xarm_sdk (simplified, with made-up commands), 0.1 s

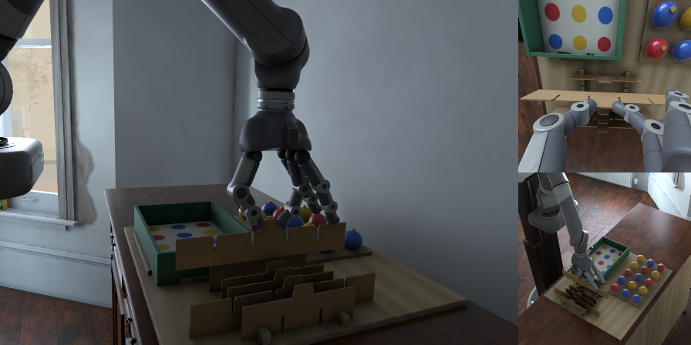R 533 -270 1098, 1 0 -100, 100 1 1, 25, tips 0 -26 176, 30 108 170, 0 23 178, -30 104 172. Base. Camera 261 -821 1277, 40 90 -17, 91 -40 5
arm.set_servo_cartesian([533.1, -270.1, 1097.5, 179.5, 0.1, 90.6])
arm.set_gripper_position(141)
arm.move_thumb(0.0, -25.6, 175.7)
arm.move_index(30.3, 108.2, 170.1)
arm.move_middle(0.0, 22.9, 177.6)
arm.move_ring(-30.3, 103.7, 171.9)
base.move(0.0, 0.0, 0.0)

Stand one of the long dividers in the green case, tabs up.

arm.set_servo_cartesian([533.2, -270.1, 1119.4, 179.8, 0.0, 90.6])
arm.set_gripper_position(57)
arm.move_thumb(0.0, -16.9, 172.9)
arm.move_index(30.3, 107.2, 171.1)
arm.move_middle(0.0, 9.7, 173.3)
arm.move_ring(-30.3, 96.7, 176.0)
base.move(0.2, 0.0, 0.0)
